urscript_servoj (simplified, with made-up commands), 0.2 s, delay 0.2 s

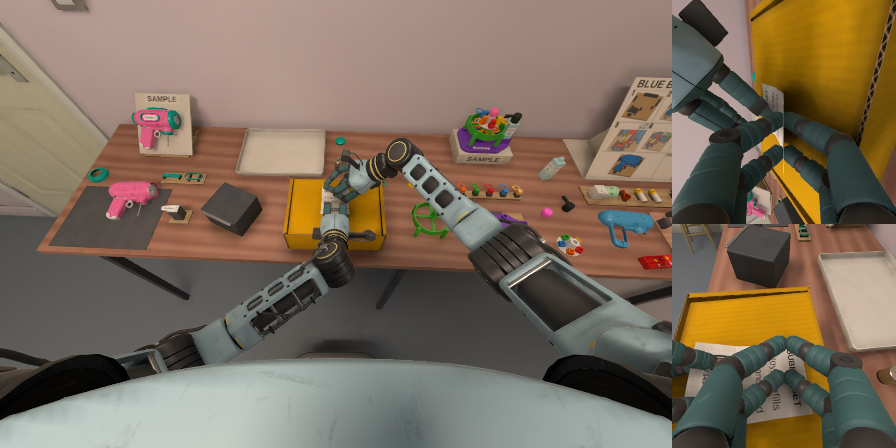R joints 43 10 -43 52 80 -60 16, 573 9 119, 11 74 -67, 99 -12 3, 0, tips 19 -4 131, 19 9 131, -19 7 130, -19 -6 129. L joints 7 7 -54 95 -40 -62 65, 494 2 118, 85 -1 -53, -53 2 -85, 0, tips 19 5 130, 19 -7 131, -19 -6 130, -19 5 130. Torso joints 807. Base. Head 0 60. Camera 119 -1 710, 50 0 -87, 0 -100 0
right: servoj([0.7462, 0.1776, -0.7559, 0.9061, 1.3935, -1.0514, 0.2763])
right: rq_move(255)
right: set_thumb([0.019, -0.004, 0.131])
right: set_index([0.019, 0.009, 0.131])
right: set_middle([-0.019, 0.007, 0.130])
right: set_ring([-0.019, -0.006, 0.129])
left: servoj([0.1304, 0.1295, -0.9404, 1.6569, -0.7055, -1.0779, 1.1309])
left: rq_move(255)
left: set_thumb([0.019, 0.005, 0.130])
left: set_index([0.019, -0.007, 0.131])
left: set_middle([-0.019, -0.006, 0.130])
left: set_ring([-0.019, 0.005, 0.130])
set_torso([0.807])
set_base([0.000, 0.000, 0.0000])
set_head([0.0010, 1.0454])

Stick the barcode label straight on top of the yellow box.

right: servoj([0.7455, 0.1718, -0.7558, 0.8915, 1.3954, -1.0492, 0.2671])
right: set_thumb([0.019, -0.002, 0.130])
right: set_index([0.019, 0.005, 0.129])
right: set_middle([-0.019, 0.004, 0.129])
right: set_ring([-0.019, -0.005, 0.129])
left: servoj([0.1307, 0.1291, -0.9408, 1.6585, -0.7034, -1.0786, 1.1288])
left: set_thumb([0.019, 0.006, 0.130])
left: set_index([0.019, -0.008, 0.131])
left: set_middle([-0.019, -0.008, 0.130])
left: set_ring([-0.019, 0.006, 0.130])
set_base([0.000, 0.000, 0.0001])
